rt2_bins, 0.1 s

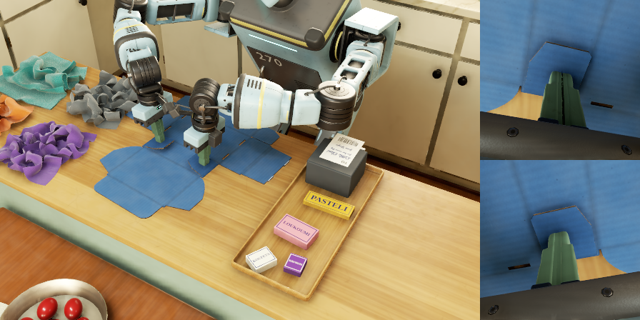R 571 -108 22, -1 9 -100, 100 1 -1, 0. L 572 54 22, 0 -9 -100, -100 0 0, 0. Base. Camera 1414 816 987, -60 -46 -65, -60 80 -1

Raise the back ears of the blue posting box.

0 128 113 136 124 128 128 255 128 143 136 132 128 128 243 128 128 128
